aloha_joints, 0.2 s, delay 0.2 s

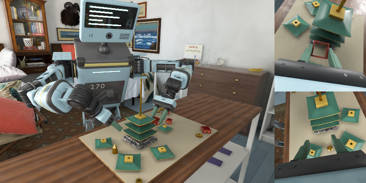R joints 108 25 -70 71 -67 84 -68, 574 -58 126, -24 62 -75, 93 36 0, 65. L joints 126 59 -106 114 -81 38 -15, 528 169 93, 29 -60 -74, -90 -44 0, 44. Torso joints 362. Base. Camera 1223 -213 477, -89 35 -29, 37 93 2
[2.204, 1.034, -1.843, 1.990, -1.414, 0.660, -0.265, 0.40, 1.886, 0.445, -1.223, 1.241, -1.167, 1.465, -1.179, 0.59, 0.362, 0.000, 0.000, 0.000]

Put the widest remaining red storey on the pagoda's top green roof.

[2.373, 1.016, -1.750, 1.980, -1.266, 0.848, -0.231, 0.34, 1.888, 0.445, -1.223, 1.243, -1.166, 1.465, -1.177, 0.59, 0.361, 0.000, 0.000, 0.000]
